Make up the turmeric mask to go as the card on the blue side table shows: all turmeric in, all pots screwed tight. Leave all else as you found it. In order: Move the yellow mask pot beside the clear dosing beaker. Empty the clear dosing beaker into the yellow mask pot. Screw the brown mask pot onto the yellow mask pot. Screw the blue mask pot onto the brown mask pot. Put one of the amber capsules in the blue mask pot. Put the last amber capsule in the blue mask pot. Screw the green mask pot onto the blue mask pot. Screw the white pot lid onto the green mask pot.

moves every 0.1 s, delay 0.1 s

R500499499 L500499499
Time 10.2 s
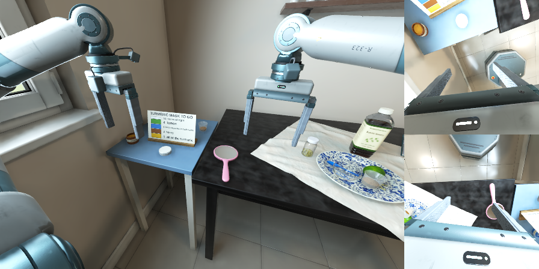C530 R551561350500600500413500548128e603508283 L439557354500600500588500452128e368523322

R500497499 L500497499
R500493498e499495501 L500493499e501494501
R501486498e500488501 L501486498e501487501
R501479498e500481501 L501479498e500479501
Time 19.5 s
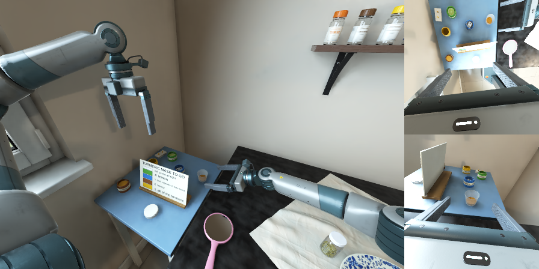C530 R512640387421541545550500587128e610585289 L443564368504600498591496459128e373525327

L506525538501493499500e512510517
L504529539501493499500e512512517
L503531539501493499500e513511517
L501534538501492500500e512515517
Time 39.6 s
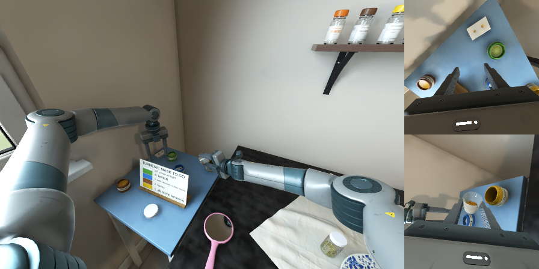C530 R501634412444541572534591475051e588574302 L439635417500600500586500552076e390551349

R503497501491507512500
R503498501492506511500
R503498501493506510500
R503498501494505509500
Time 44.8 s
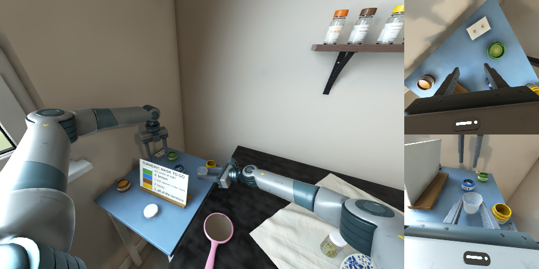C530 R499645394421541545550500587051e596588296 L439636417500600500586500552076e390551349

R500511498
hold
hold
hold
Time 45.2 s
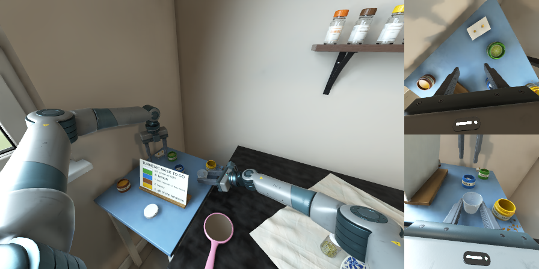C530 R499649395421541546550500587051e594592295 L439636417500600500586500552076e390551349

R500499499500500500521
hold
hold
hold
hold
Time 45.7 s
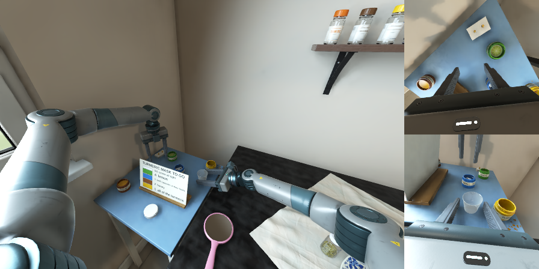C530 R499649394421541546550500587072e594593295 L439636417500600500586500552076e390551349

hold
R508494495
R515490490
R523485486
R525483484
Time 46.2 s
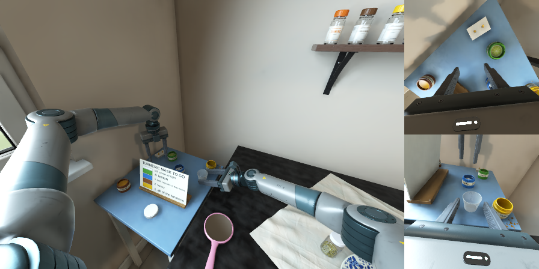C530 R502647393421541546550500587072e597591294 L439636417500600500586500552076e390551349

R525482485
R522485486
R514490491
hold
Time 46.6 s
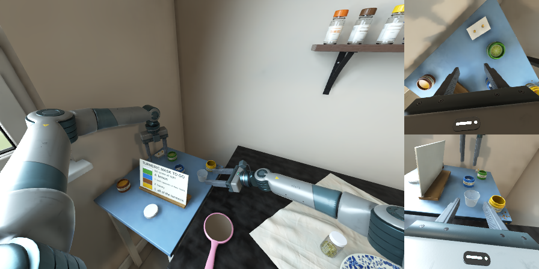C530 R510642388421541546550500586072e607586290 L439635417500600500586500552076e390551349

R501498498
hold
hold
R507494508501503501500
R514491518501506501500
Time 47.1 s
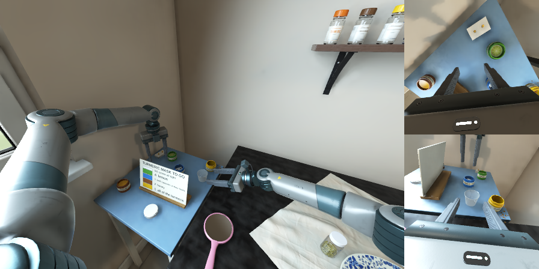C530 R512641388421540546551500586072e609585289 L439636417500600500586500552076e390551349

R523491530502510502500
R527495537502512503500
R527501536503512504500
R523505530503510504500
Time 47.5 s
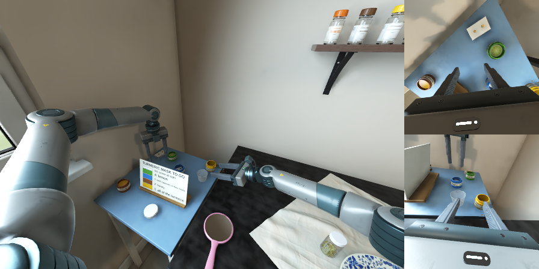C530 R520639400426537557561500579072e607588289 L439636417500600500586500552076e390551349

R514505517502507502500
R507502507501504501500
hold
hold
